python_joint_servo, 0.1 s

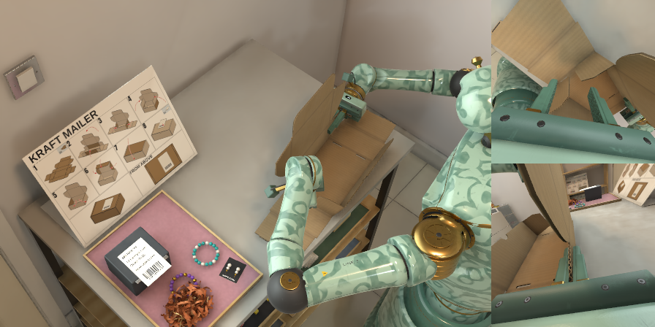R joints 50 40 -49 81 -66 73 -109, 530 -106 54, -1 99 -17, 100 0 -1, 3. L joints 97 57 -87 126 -114 82 -98, 444 158 110, 10 -35 -93, 59 -73 34, 54. Torso joints 239. Base. Camera 52 969 1463, 34 -48 -81, -81 -59 0
right.servo_j([0.876, 0.692, -0.849, 1.409, -1.160, 1.277, -1.910])
right.gripper.move(0.003)
left.servo_j([1.701, 0.995, -1.517, 2.191, -1.991, 1.440, -1.712])
left.gripper.move(0.054)
torso.move(0.239)
base.move(0.000, 0.000, 0.000)

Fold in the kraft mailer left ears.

right.servo_j([0.875, 0.694, -0.848, 1.412, -1.162, 1.273, -1.909])
right.gripper.move(0.000)
left.servo_j([1.789, 0.905, -1.601, 2.268, -2.187, 1.534, -1.736])
